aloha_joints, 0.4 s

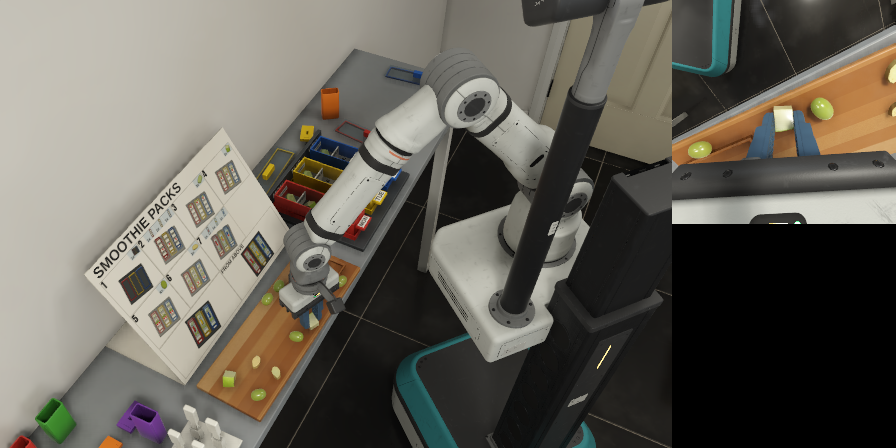R joints -88 35 108 0 37 -110, 73 516 887, 0 0 -100, -31 95 0, 20. Torso joints 505. Base. Camera -616 748 2003, 61 -25 -75, -38 -92 0
[-1.544, 0.610, 1.877, 0.002, 0.652, -1.918, 0.19, 0.505, 0.000, 0.000, 0.000]

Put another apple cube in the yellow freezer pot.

[-1.514, 0.530, 1.885, 0.002, 0.724, -1.874, 0.17, 0.505, 0.000, 0.000, 0.000]
